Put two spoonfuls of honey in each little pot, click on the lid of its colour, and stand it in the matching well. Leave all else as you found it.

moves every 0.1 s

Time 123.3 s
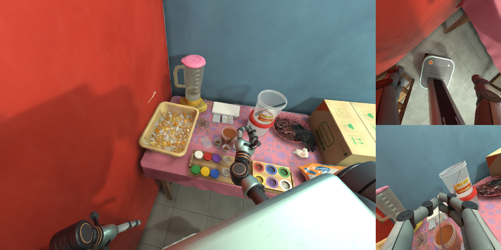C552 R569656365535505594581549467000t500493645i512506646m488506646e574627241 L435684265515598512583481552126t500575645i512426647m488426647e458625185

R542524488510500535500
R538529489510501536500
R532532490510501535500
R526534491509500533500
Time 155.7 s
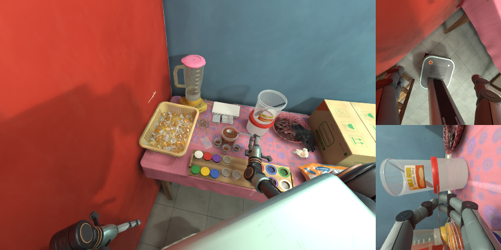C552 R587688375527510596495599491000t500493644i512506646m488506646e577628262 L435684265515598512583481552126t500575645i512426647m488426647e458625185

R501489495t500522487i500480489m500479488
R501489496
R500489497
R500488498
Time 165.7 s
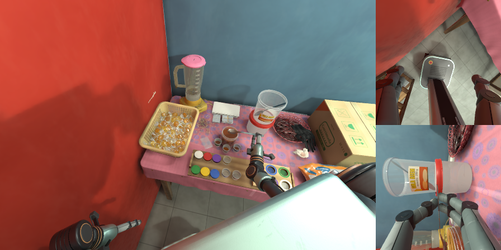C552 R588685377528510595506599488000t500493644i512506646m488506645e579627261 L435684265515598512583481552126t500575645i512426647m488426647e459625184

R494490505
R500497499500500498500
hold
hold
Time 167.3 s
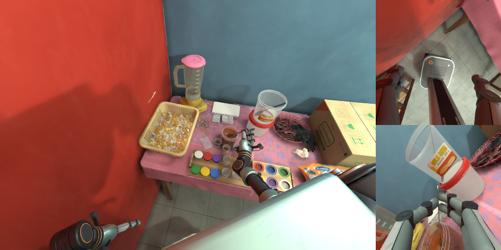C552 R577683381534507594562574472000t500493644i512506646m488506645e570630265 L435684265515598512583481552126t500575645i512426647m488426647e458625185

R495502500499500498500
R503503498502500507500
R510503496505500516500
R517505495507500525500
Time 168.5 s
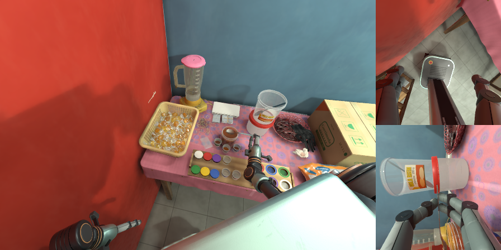C552 R586688376527510596496600491000t500493644i512506646m488506645e576628262 L435684265515598512583481552126t500575645i512426647m488426647e458625185

R500489496500500500500
R500489497
R500490497
R500489498
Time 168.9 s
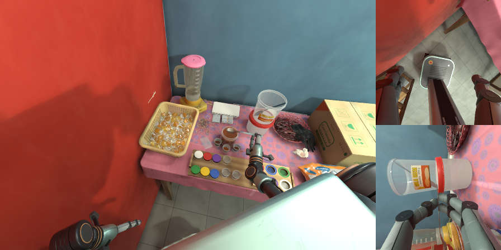C552 R587684375527510596496599491000t500493644i512506646m488506645e579627259 L435684265515598512583481552126t500575645i512426647m488426647e458625185

R500489498
R500489499
R500490499
R500490500
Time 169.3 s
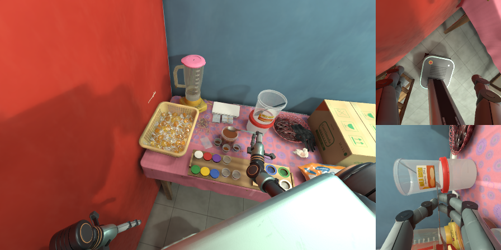C552 R587680374527510596496599490000t500493644i512506646m488506645e582626256 L435684265515598512583481552126t500575645i512426647m488426647e458625185

R500489500
R500489501
R500490501
R500490501
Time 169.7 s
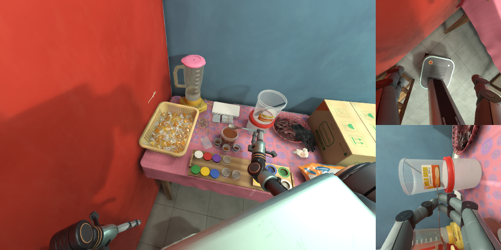C552 R587676375527510596496599491000t500493644i512506646m488506645e585625255 L435684265515598512583481552126t500575645i512426647m488426647e458625185

R500490502
R500490503
R500490504
R500492505
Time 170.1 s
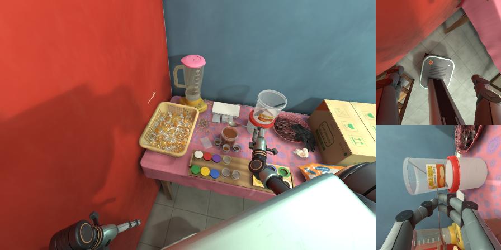C552 R587672377527510596496599491000t500493644i512506646m488506645e587624255 L435684265515598512583481552126t500575645i512426647m488426647e458625185

R499494507
R499497508
R499501508
R499505506
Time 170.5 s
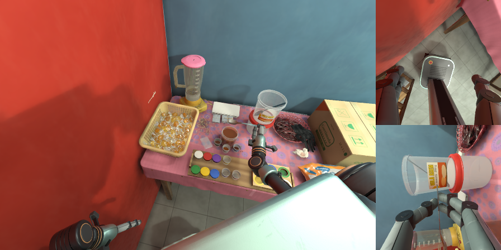C552 R587672380527510596496599491000t500493644i512506646m488506645e586624258 L435684265515598512583481552126t500575645i512426647m488426647e458625185

R498506505
R499507503
R499507502
R499507502
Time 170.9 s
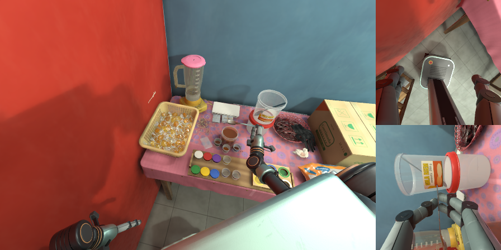C552 R587675382527510596496600491000t500493644i512506646m488506645e583625261 L435684265515598512583481552126t500575645i512426647m488426647e458625185

R500508501
R500508501
R500508501
R499508500
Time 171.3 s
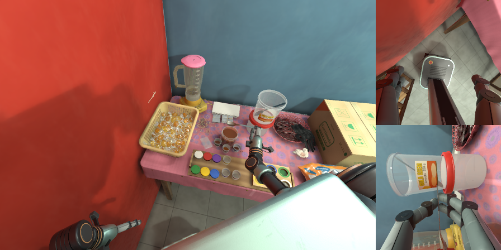C552 R587679383527510596496599491000t500493644i512506646m488506645e580626263 L435684265515598512583481552126t500575645i512426647m488426647e458625185

R499508499
R500509499
R500509499
R500508498
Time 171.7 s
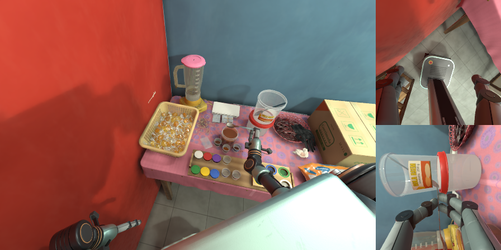C552 R586683383527510596496600491000t500493644i512506646m488506645e578627266 L435684265515598512583481552126t500575645i512426647m488426647e458625185

R500508497
R500507497
R500507497
R505506489
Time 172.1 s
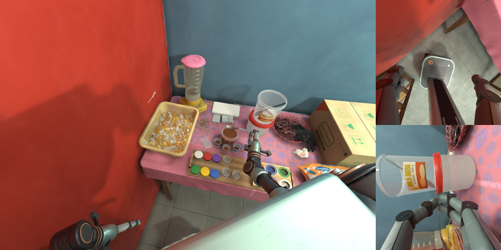C552 R587687382527510596496600491000t500493644i512506646m488506645e576627267 L435684265515598512583481552126t500575645i512426647m488426647e458625185

R511505478
R521504463
R527503452
R524501457500500499500t500522488m500479487
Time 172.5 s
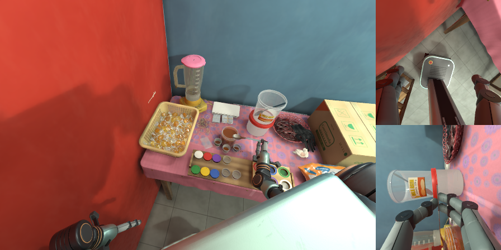C552 R596689366527511596496599490000t500493644i512506646m488506645e582626257 L435684265515598512583481552126t500575645i512426647m488426647e458625185

R513497476500500497500
R505491491498500490500
R500486498495500482500
R494479501493500475500
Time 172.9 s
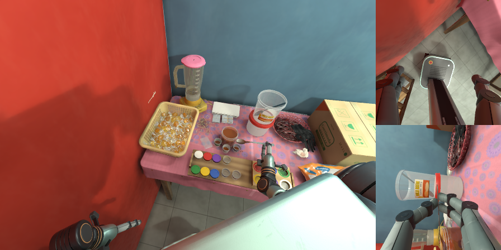C552 R598685362529510595515598485000t500493644i512506646m488505645e587623251 L435684265515598512583481552126t500575645i512426647m488426647e458625185

R490475502491500469500
R484474503491500465500
R477475505490500463500
R471477507490500462500
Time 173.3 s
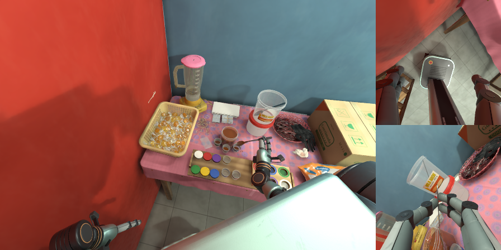C552 R590675364533508594559576473000t500493644i512506646m488505645e587623248 L435684265515598512583481552126t500575645i512426647m488426647e458625185

R467479509490500463500
R467482509491500466500
R471487508492500472500
R479490505494500480500
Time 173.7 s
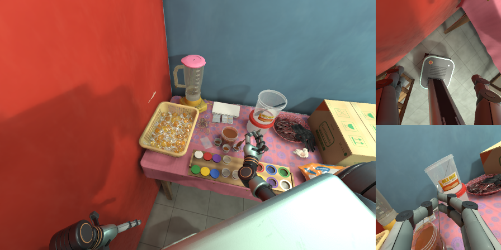C552 R578668368536504593585539465000t500493644i512506646m488505645e579626247 L435684265515598512583481552126t500575645i512426647m488426647e458625185

R486490504497499487500
R491491502498499492500
R492491501498500494500
R492490501499500494500
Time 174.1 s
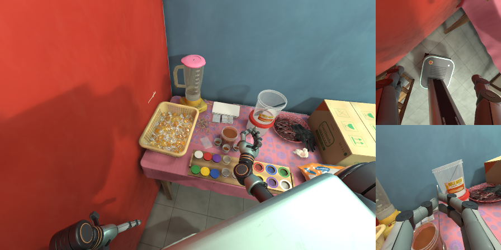C552 R574665369536503593589527464000t500493644i512506646m488505645e576627247 L435684265515598512583481552126t500575645i512426647m488426647e458625185

R492490502499500494500
R492491502498500493500
R492491502498500493500
R492491501498500494500
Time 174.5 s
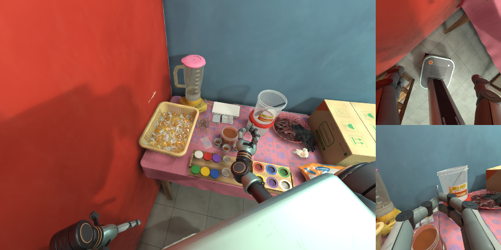C552 R571661370537502593592517464000t500493644i512506646m488505645e575628247 L435684265515598512583481552126t500575645i512426647m488426647e458625185

R492491501498500494500
R493493501499500495500
hold
hold
